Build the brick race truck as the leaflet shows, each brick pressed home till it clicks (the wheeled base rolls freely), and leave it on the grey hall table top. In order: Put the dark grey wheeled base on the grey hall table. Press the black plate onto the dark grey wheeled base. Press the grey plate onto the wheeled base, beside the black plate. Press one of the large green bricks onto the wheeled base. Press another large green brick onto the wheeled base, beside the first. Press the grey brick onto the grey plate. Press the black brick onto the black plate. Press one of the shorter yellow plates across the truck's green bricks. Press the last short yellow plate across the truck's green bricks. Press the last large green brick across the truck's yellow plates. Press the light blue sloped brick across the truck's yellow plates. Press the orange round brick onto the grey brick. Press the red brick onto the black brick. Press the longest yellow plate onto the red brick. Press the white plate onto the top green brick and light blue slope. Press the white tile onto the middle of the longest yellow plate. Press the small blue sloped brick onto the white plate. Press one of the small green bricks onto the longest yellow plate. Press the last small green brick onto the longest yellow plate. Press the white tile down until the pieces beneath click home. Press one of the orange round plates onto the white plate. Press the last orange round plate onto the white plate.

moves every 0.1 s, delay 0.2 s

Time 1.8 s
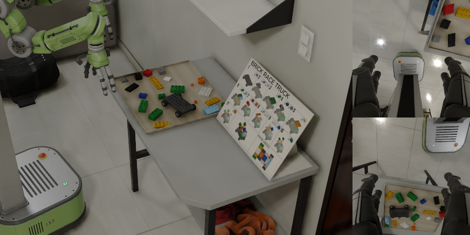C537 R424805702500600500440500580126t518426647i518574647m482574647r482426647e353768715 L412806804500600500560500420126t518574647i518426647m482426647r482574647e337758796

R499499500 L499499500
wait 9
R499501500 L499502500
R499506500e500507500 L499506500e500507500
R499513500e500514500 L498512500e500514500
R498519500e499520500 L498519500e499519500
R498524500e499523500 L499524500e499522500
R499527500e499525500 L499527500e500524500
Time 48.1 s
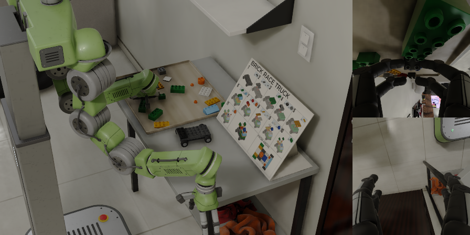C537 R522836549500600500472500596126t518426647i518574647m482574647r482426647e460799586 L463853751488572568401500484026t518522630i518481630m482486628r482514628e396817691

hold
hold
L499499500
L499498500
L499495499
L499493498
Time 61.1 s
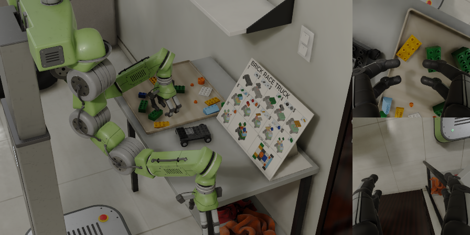C537 R522836549500600500472500596126t518426647i518574647m482574647r482426647e460799586 L484847712501600499425501566038t518527631i518473630m482473631r482527631e412812696

L489504510500494501500
L495502504
hold
Le496491498
Le496491498
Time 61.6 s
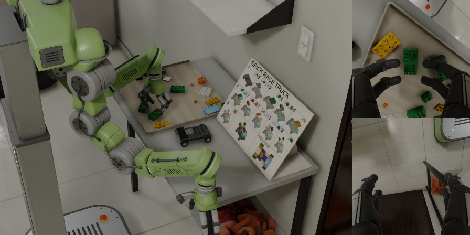C537 R522836549500600500472500596126t518426647i518574647m482574647r482426647e460799586 L477849718500600500417500556038t518527631i518473630m482473631r482527631e408813696

hold
hold
L499503500
L499507499
L499510500
L500511500
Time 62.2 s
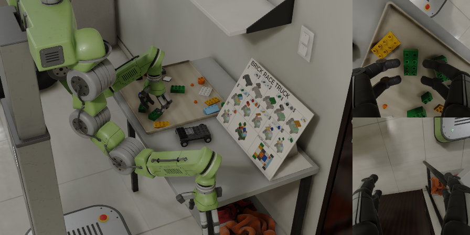C537 R522836549500600500472500596126t518426647i518574647m482574647r482426647e460799586 L477851718500600500417500556038t518527631i518473630m482473631r482527631e408814696

L499510500
L499508500t500497500i500503500m500503500r500497500
L499505501t500491500i500508500m500505500r500495500
L499503501t500490500i500510500m500505500r500495500
Lt500497500i500505500m500505500r500495500
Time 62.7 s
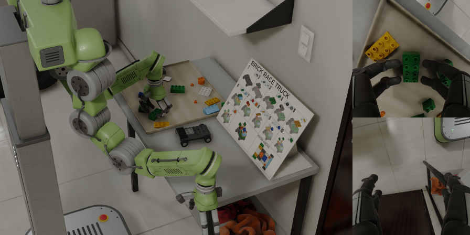C537 R522836549500600500472500596126t518426647i518574647m482574647r482426647e460799586 L477856718500600500417500556028t518522631i518477631m482476631r482524631e407815695

L499500500t500504500i500499500m500505500r500495500
Li500500499m500501500r500495500
Lt500501499i500504498m500503498r500497498
Lt500497498i500507497m500505497r500495497
Li500506498
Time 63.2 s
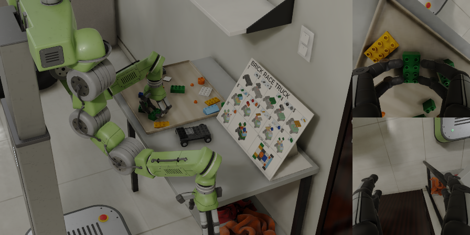C537 R522836549500600500472500596126t518426647i518574647m482574647r482426647e460799586 L477856718500600500417500556028t518523630i518479630m482479630r482520631e407815695

Lt500498499m500505498r500495498
Li500506498m500506498r500494498
Lt500497499i500507498r500493497
Li500508497m500507497r500492497
Lm500508497
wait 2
L499497500
L499492500
L499485501t500496498r500491496
L500480500m500507497
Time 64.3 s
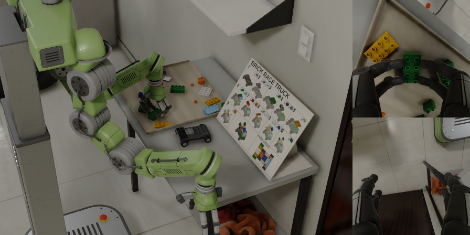C537 R522836549500600500472500596126t518426647i518574647m482574647r482426647e460799586 L477855718500600500417500556026t518522630i518480630m482480630r482521631e407815695

L503483498500498500500
L507488494500495500500
L515491488500491500500e513493500
L523492482500487500500
L532493475500481500500
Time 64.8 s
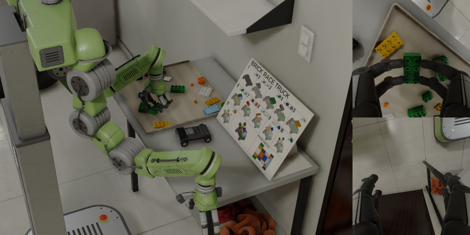C537 R522836549500600500472500596126t518426647i518574647m482574647r482426647e460799586 L480847716500600500414500551026t518522630i518480630m482480630r482521631e412812696

L539493469500477500500
L542494466500475499500
L543495466499475499500
L542497467499475499500
L541498468500475499500
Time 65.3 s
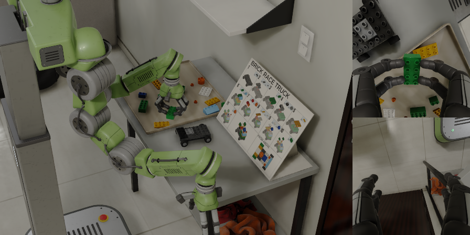C537 R522836549500600500472500596126t518426647i518574647m482574647r482426647e460799586 L499845701499600501401499515026t518522630i518480630m482480630r482521631e430808694

L535500472500479499500
L528500478499484498500
L518500485499489498500
L510500492499493499500
L503500497
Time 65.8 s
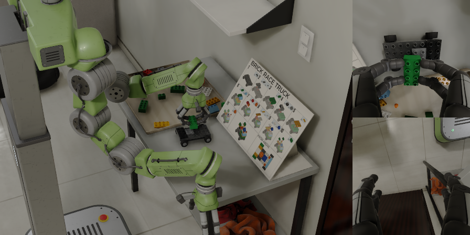C537 R522836549500600500472500596126t518426647i518574647m482574647r482426647e459799586 L519845687499600500403499478026t518522630i518480630m482480630r482521631e445801689

L500499499500499499500
hold
L499499501500500499500
hold
hold
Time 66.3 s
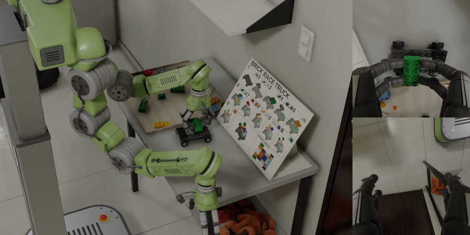C537 R522836549500600500472500596126t518426647i518574647m482574647r482426647e459799586 L520845685500600500404500473026t518522630i518480630m482480630r482521631e445800689

L500500499
L500500497500500501500
L500499496
L500500496501499501500
L500503498
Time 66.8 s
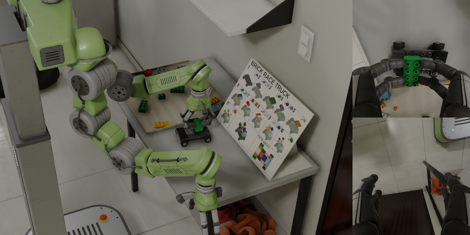C537 R522836549500600500472500596126t518426647i518574647m482574647r482426647e459799586 L521845684499600500404499473026t518522630i518480630m482480630r482521631e446800688

L500506499500500500500
L499506500
L499504500
L498502501
L498501500
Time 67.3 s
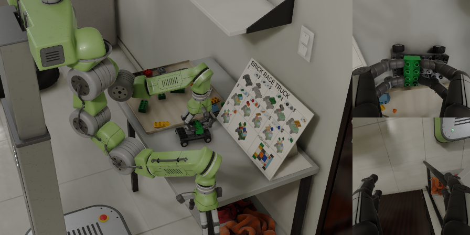C537 R522836549500600500472500596126t518426647i518574647m482574647r482426647e459799586 L521848683499600501404499473026t518522630i518480630m482480630r482521631e446799688

L498501500
L499501500
L499502501
L499503501
L498504500
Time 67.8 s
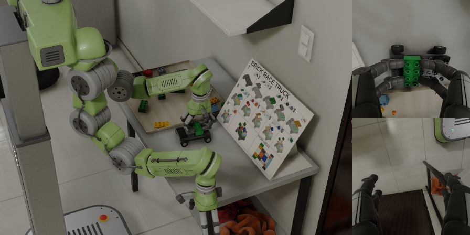C537 R522836549500600500472500596126t518426647i518574647m482574647r482426647e459799586 L521848683499600501404499473026t518522630i518480630m482480630r482521631e446800688

hold
hold
hold
L498501501t500497498i500506498m500505498r500493497
L498500501t500499499i500502499m500502499r500497499
